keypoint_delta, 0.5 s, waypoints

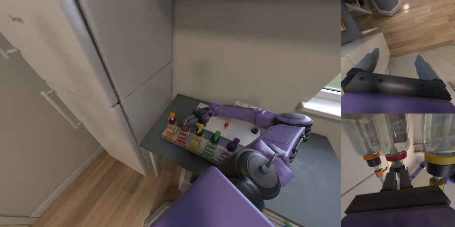R 87 478 391, -86 -1 -51, 51 0 -86, 14. L -399 115 26, 0 100 0, -79 0 -61, 94. Base. Head -38 46. Camera 649, 0 72 69, 100 0 0

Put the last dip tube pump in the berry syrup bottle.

R500501500507500488493500512 L500500500 B500500500
